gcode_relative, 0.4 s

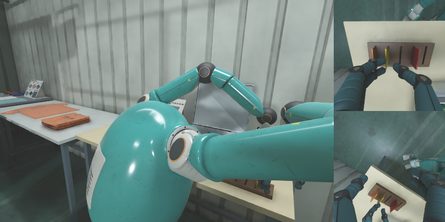R 328 -303 152, -1 0 -100, -96 28 1, 96, tips 0 -57 146, 12 56 147, -12 56 147. L 428 -138 89, -1 0 -100, -51 86 1, 15, tips 0 16 145, 12 -16 147, -12 -15 146. Base. Camera -191 -605 511, 37 89 -25, 92 -38 1

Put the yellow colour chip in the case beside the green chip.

T1 G91 G1 X0.0 Y0.0 Z0.0 A0.0 B0.0 C0.0 S96.4
T2 G91 G1 X-0.3 Y-4.9 Z-4.0 A-0.4 B-0.2 C1.6 S14.4
